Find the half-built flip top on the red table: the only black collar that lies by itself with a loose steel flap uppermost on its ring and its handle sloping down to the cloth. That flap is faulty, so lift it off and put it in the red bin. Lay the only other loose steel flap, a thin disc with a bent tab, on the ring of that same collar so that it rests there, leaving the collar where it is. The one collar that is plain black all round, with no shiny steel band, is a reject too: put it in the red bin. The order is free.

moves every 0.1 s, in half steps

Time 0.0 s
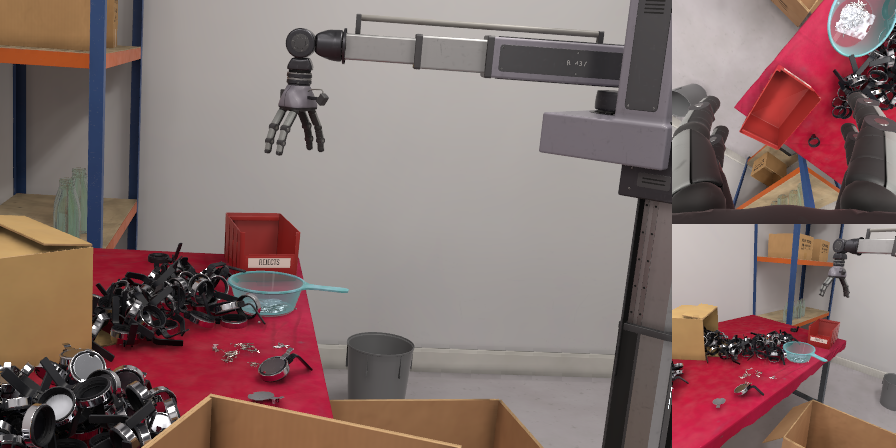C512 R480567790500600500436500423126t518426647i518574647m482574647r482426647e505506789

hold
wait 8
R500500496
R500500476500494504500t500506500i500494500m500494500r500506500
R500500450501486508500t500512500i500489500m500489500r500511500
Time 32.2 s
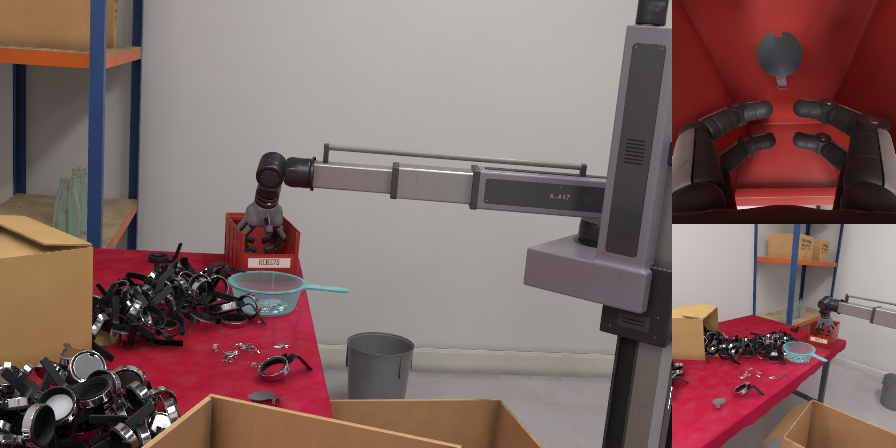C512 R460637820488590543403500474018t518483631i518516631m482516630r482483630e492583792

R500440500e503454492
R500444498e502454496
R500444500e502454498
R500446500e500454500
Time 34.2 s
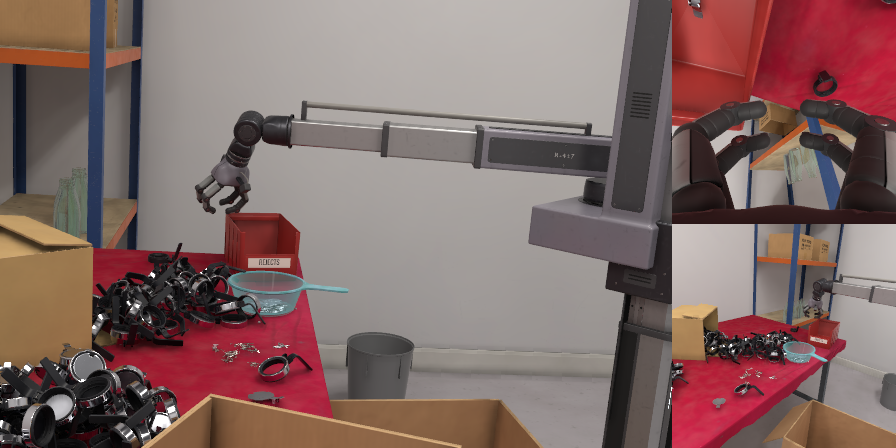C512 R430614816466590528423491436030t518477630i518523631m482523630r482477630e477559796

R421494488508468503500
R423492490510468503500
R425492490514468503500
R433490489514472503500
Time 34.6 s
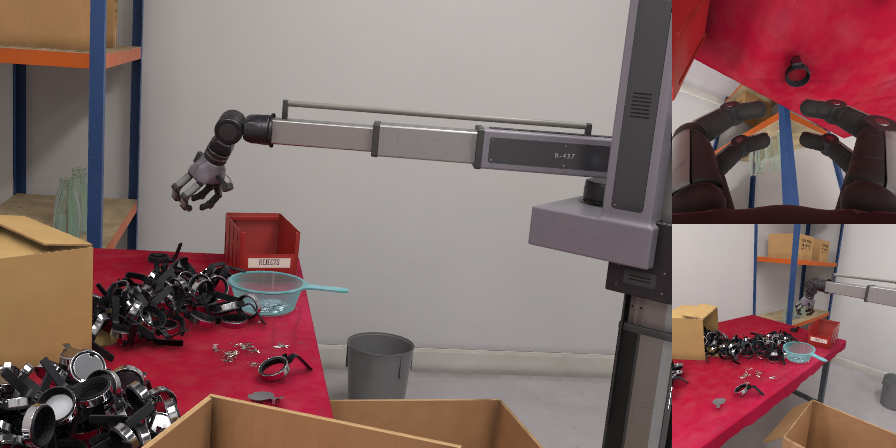C512 R414612813458587527440496420030t518477630i518523631m482523630r482477630e466559795

R441490490512476503500
R455492493508482503500
R469494494504488502500
R486498495502492502500
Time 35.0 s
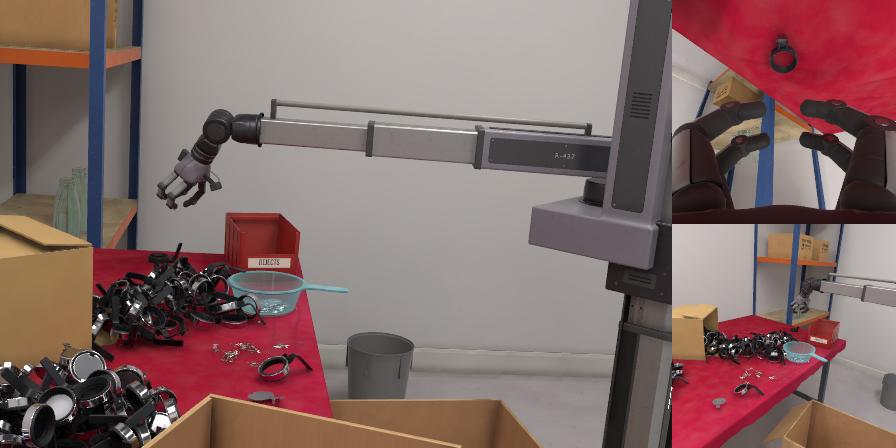C512 R406611812454585527449500414030t518477630i518523631m482523630r482477630e459559794

R494498498
hold
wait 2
R502508500e500506500
R500522500e500520498
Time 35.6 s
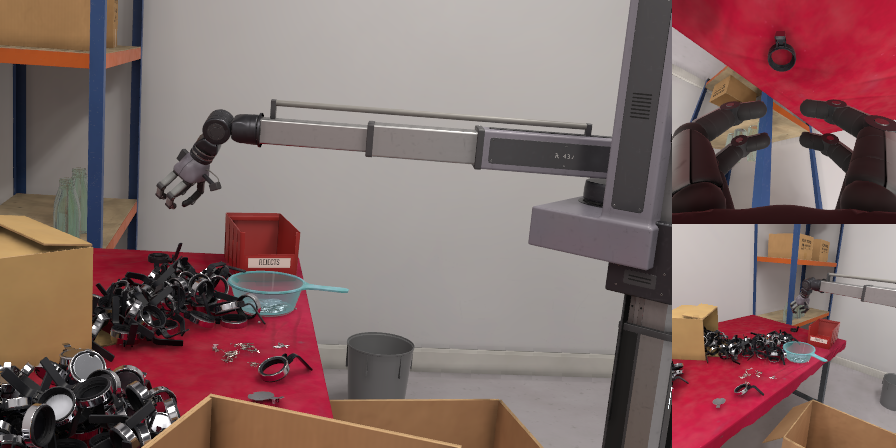C512 R405611812453584526451500413030t518477630i518523631m482523630r482477630e459559794

R500538500e498536500
R500550500e496544500
R500560500e492548503
R500558500e492546503
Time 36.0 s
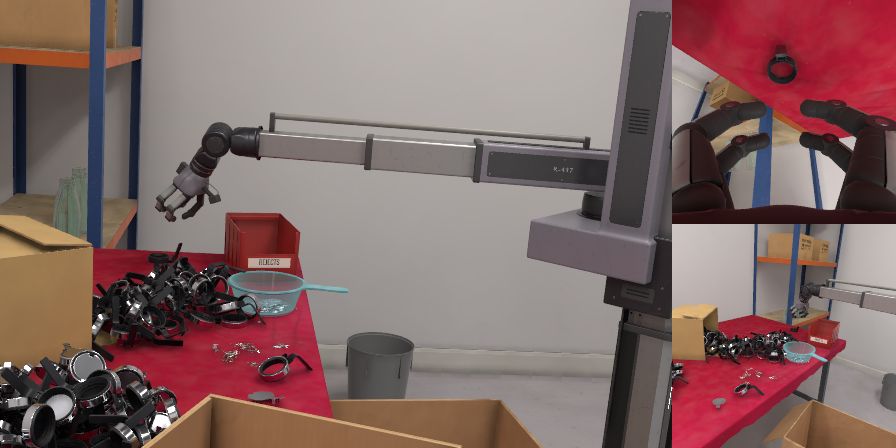C512 R405620812454585526451500413030t518477630i518523631m482523630r482477630e458568794

R500554500e496546500
R500556500e496546500
R500554500e496546500
R500556500e498546500
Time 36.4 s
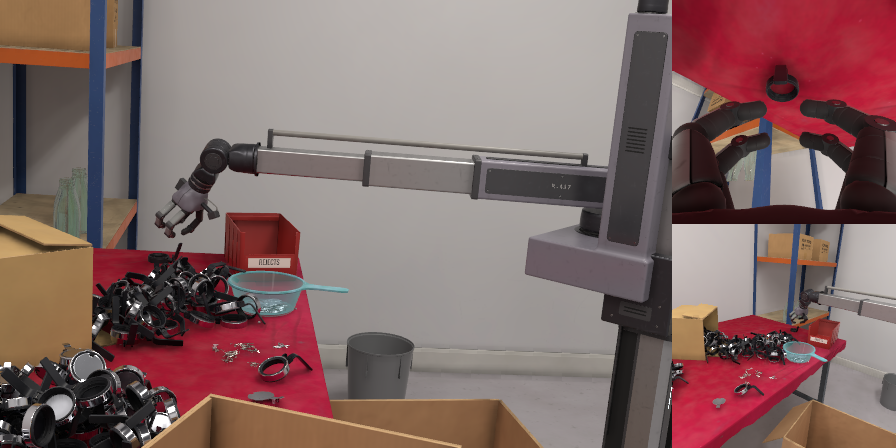C512 R405631812454585525451500413030t518477630i518523631m482523630r482477630e458578795

R500554500e498546498
R500546500e502544498
R500532500e506538496
R500514500
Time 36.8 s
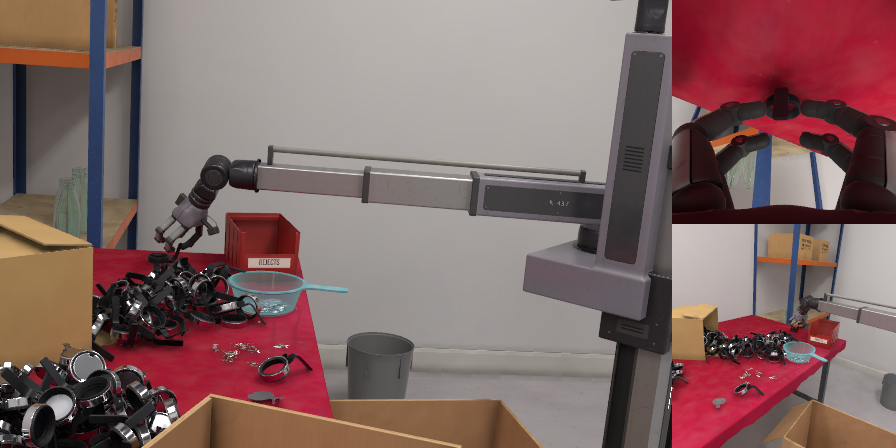C512 R405639812453584526451500413030t518477630i518523631m482523630r482477630e459588794

hold
hold
hold
Rt500502500i500499500
Rt500506500i500495500m500495500r500505500
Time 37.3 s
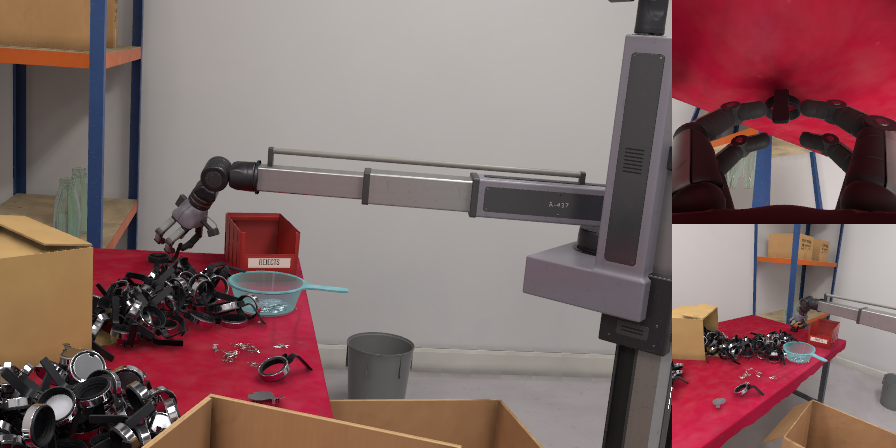C512 R405640812453584526451500413029t518477630i518523631m482523630r482477630e459588794

hold
Ri500495500
Rt500502500i500495500m500495500r500505500
Rt500502500i500495500m500495500r500505500
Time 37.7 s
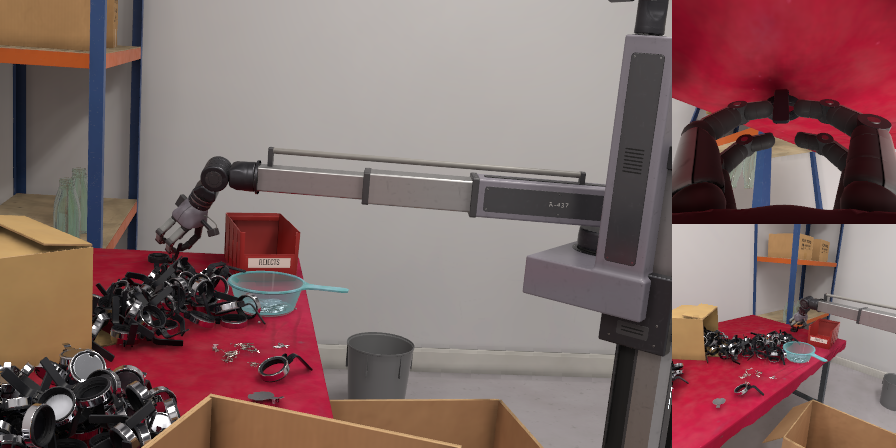C512 R405640812453584526451500413017t518483631i518516631m482517630r482483630e459588794

Rt500502500i500495500m500495500
Rt500503500i500495500m500495500r500505500
Rt500503500i500495500m500495500r500505500
Rt500499500i500499500m500495500
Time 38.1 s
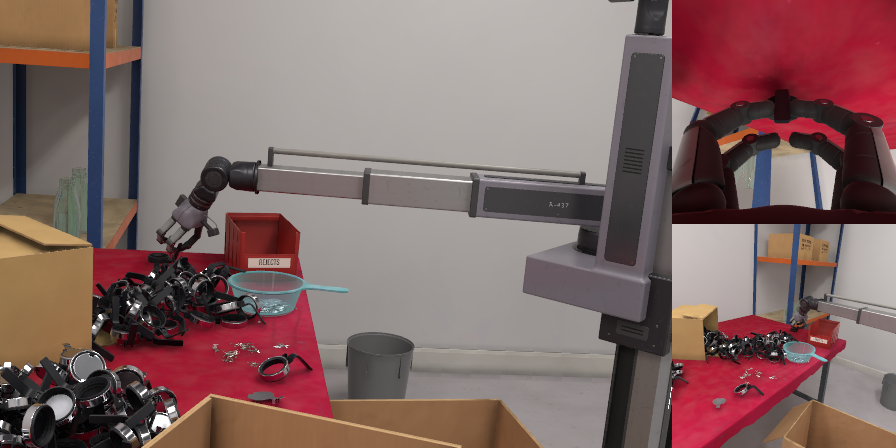C512 R405640812453584526451500413011t518485631i518512632m482512630r482489630e459588794

Ri500500499m500495500r500505500
Rm500495500r500505500
Rm500495500r500505500
Rt500502499i500498499m500499499r500500499
Rt500507497i500491496m500494496r500506496
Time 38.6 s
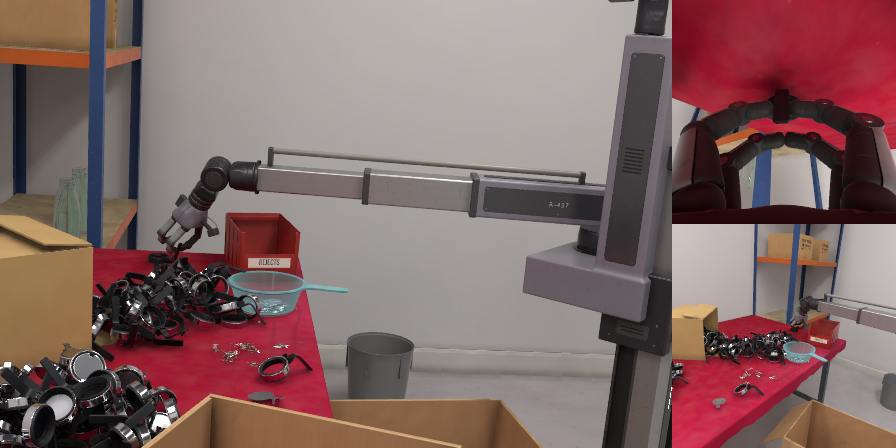C512 R405640812453584526451500413013t518484631i518513631m482507631r482493631e459588794

Rt500511495i500486493m500489492r500511492
Rt500511495i500484491m500486491r500514491
hold
Rt500510495i500484491r500514492
hold
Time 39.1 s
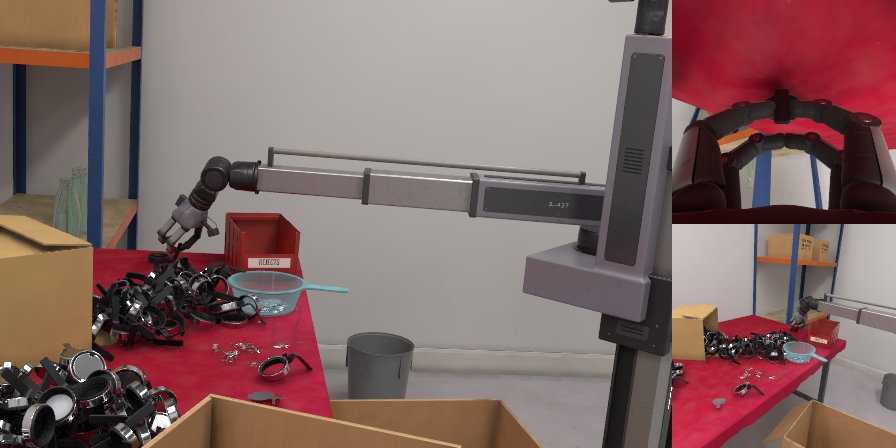C512 R405640812453584526451500413009t518487630i518511631m482506630r482494630e459588794

hold
hold
R500494500e500494498
R500480500e500480498
R500466500e500466498
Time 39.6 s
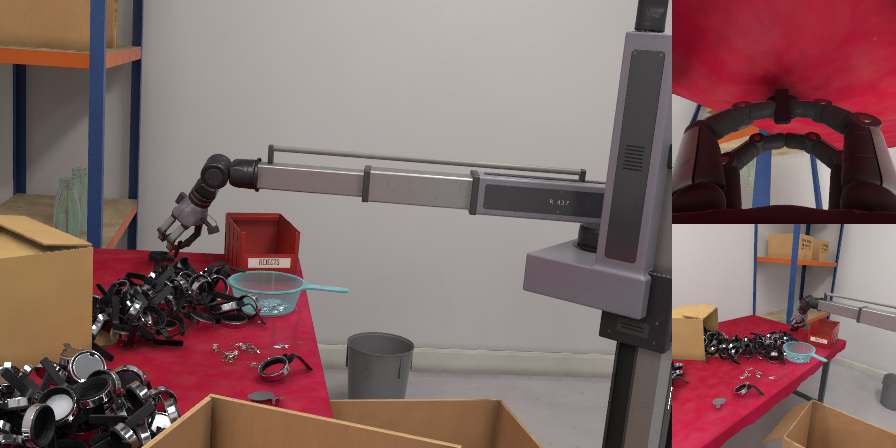C512 R405637812453584526451500413009t518487630i518511631m482506630r482495630e459586794

R500454500e502458498
R500444500e506454496
R500440500e506454496
R500442500e504454496
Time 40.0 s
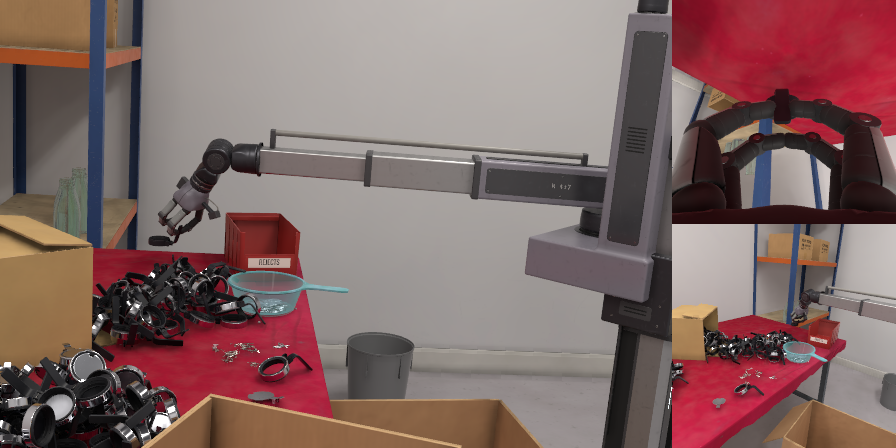C512 R405627812452583527451500413009t518487630i518511631m482506630r482495630e459577794

R500446500e500454498
R500446500e500456498
R500444500e502454498
R500448500e500454498
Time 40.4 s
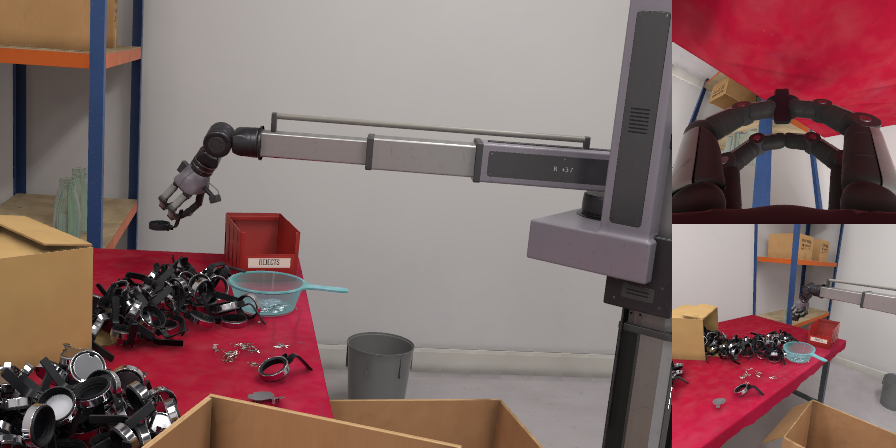C512 R405617812452583527451500413009t518487630i518511631m482506630r482495630e459567794

R500448500e500454498
R500446500e500454498
R500444500e502454498
R500446500e500454498
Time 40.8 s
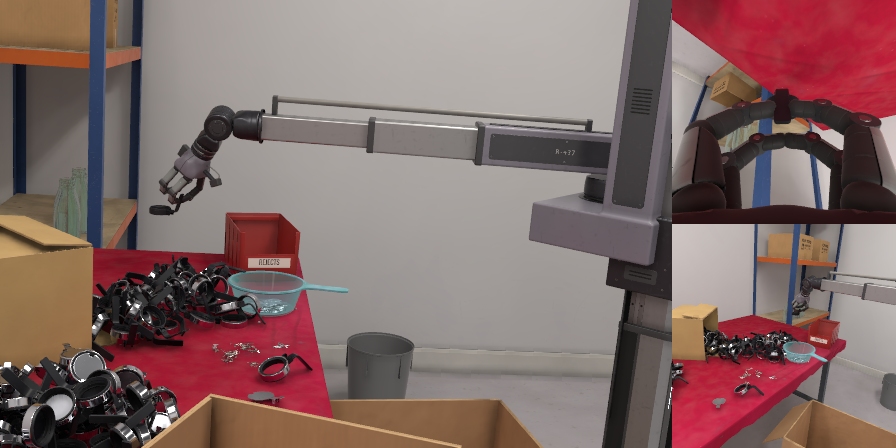C512 R405608812452583527451500413009t518487630i518511631m482506630r482495630e459557794

R500454500e496456500
R500466500e492462503
R500482500e496480500
hold
